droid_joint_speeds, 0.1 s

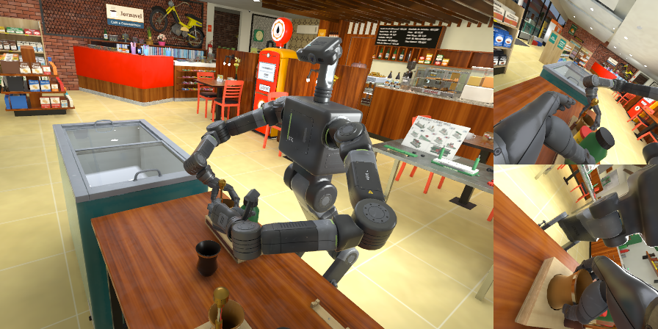R joints 61 28 -82 87 110 -86 -131, 334 -42 81, -3 41 -91, -100 5 5, 54, tips 16 12 124, 21 80 125, 4 83 125, -12 80 122, -28 79 109. L joints 50 57 -59 81 148 -74 -18, 399 199 241, -64 -69 -33, -72 69 -4, 96, tips 15 12 123, 21 -105 124, 4 -106 125, -13 -107 122, -27 -101 104. Torso joints 371. Base. Camera 705 893 703, -40 -83 -38, -91 39 10

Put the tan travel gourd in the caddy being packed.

[-0.03, -0.03, -0.01, -0.06, -0.02, 0.01, -0.05, 0.60, 0.014, 0.002, 0.008, 0.000, 0.000, 0.000, 0.000, 0.000, 0.000, 0.000, 0.000, 0.000, 0.000, 0.000, 0.000, 0.00, 0.00, 0.00, -0.01, 0.00, 0.00, 0.00, 0.00, 0.000, 0.000, 0.000, 0.000, 0.000, 0.000, 0.000, 0.000, 0.000, 0.000, 0.000, 0.000, 0.000, 0.000, 0.000, 0.000, 0.000, 0.000, 0.00]
